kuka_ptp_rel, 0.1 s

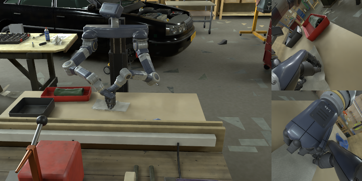R joints 18 70 -80 61 94 -62 -59, 563 11 837, 13 -1 -99, -3 100 -1, 0, tips 14 38 125, 23 51 125, 5 51 127, -10 40 64, -21 39 58. L joints 25 44 -59 89 62 -80 -47, 468 6 837, 12 1 -99, -2 100 1, 0, tips 16 -42 126, 24 -52 126, 7 -49 127, -10 -41 66, -21 -39 59. Torso joints 529. Base. Camera 2213 288 1744, -90 -5 -43, -5 100 -1

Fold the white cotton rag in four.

R: SET_ring({ring_x 0.0, ring_y -0.1, ring_z -1.7})
L: SET_index({index_x -0.2, index_y 1.5, index_z -0.9})
